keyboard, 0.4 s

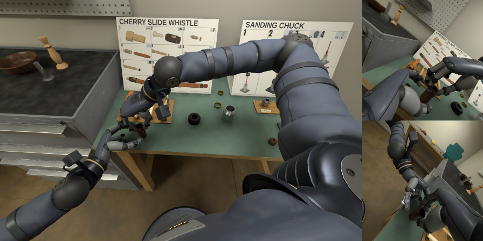R -138 392 282, -4 100 3, -99 -4 -10, 18, tips 15 29 124, 24 62 125, 6 63 125, -10 43 56, -22 42 51. L -158 417 273, 80 28 53, 55 0 -83, 52, tips 15 -13 125, 23 -80 125, 6 -80 125, -10 -40 66, -22 -39 60. Base. Camera 1332, 0 79 62, 100 0 0

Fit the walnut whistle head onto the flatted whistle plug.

R> f2 q14 x15 L> d3 f1 w2 x1
